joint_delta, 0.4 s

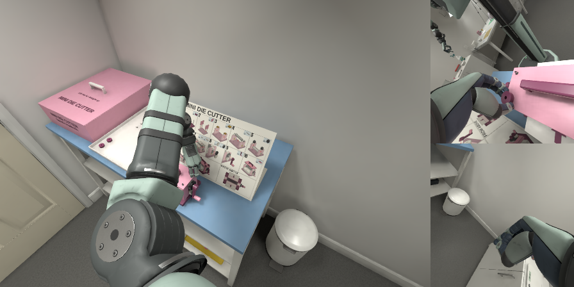R joints 148 23 -52 120 -48 -7 -61, 393 -411 243, -1 0 -100, 94 35 -1, 0, tips 18 37 68, 15 38 104, 5 37 62, -9 34 56. L joints 115 48 -40 75 -61 -56 -119, 297 495 122, 0 0 -100, 19 98 0, 20, tips 11 -24 104, 20 -57 105, 5 -56 105, -9 -35 49. Torso joints 840. Base. Head 54 46. Camera 102 66 754, 40 57 -72, 81 -58 0

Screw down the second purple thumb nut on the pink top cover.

R501500499501499500498500t501500500i499501500m500500500r500500500 L358282371486408515194485t502490497i499507498m499508497r500499498 B500500500 E500500
